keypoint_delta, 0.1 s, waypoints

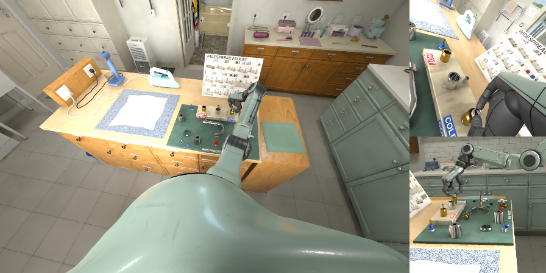R 196 680 679, 1 100 -1, -45 2 89, 6, tips 22 37 129, 24 71 131, 8 53 78, -14 51 69. Camera 762, 0 83 56, 100 0 0

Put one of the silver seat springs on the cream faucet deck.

R498505503502500500508501490t501503499i500496498m500500500r500500500
